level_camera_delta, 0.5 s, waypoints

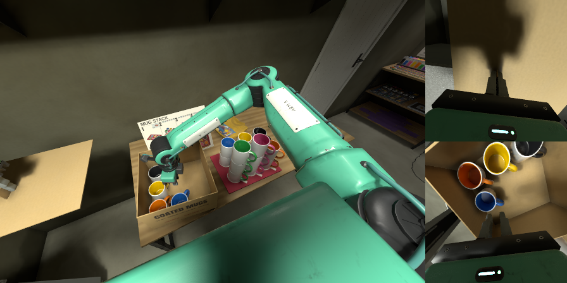R -157 567 283, -1 100 0, -1 0 100, 17. L -661 445 195, 0 100 -1, 92 0 40, 2. Base. Head -22 48. Camera 803, 0 74 67, 100 0 0

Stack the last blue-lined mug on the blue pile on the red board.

R489617494501469501500 L501499500500500500498 B500500500
